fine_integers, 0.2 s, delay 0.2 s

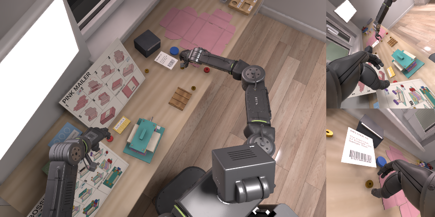R 647 -413 59, -2 0 -100, 95 -32 -2, 40, tips 13 13 104, 20 66 105, 5 66 105, -8 34 56, -18 33 50. L 463 206 324, 0 1 -100, -35 94 1, 40, tips 12 -13 104, 20 -66 105, 6 -66 105, -8 -34 55, -18 -33 50. Base. Camera 164 183 1178, 28 -26 -92, -64 -76 2
64721,-41312,5909,-25455,-18204,165,3980,1259,1324,10437,2011,6577,10526,502,6551,10531,-791,3373,5553,-1765,3293,4980,46302,20635,32394,5651,-30882,-101,4004,1236,-1316,10420,2027,-6579,10515,551,-6580,10508,-820,-3390,5529,-1779,-3266,5013,0,0,0

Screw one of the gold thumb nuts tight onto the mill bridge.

65209,-41073,4975,-25632,-18159,24,3966,1277,1328,10434,2008,6580,10525,499,6553,10528,-792,3373,5556,-1748,3291,4983,46182,20618,32453,5648,-30885,-71,3971,1283,-1247,10422,2032,-6590,10516,554,-6595,10512,-825,-3397,5511,-1762,-3265,5026,-19,3,3
